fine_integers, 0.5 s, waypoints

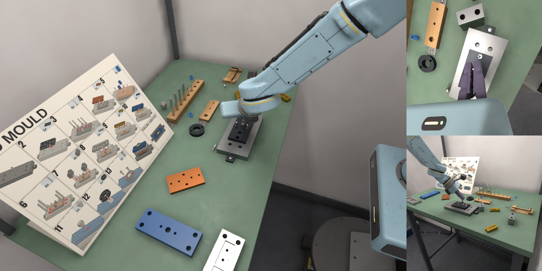R 585 21 80, 30 -51 -81, -87 -50 -1, 3. Camera 440 576 570, 33 -62 -71, -91 -41 -6
58487,2096,7987,23582,-13655,7782,256

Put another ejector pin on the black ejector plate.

58703,2114,7793,23589,-13648,7709,0
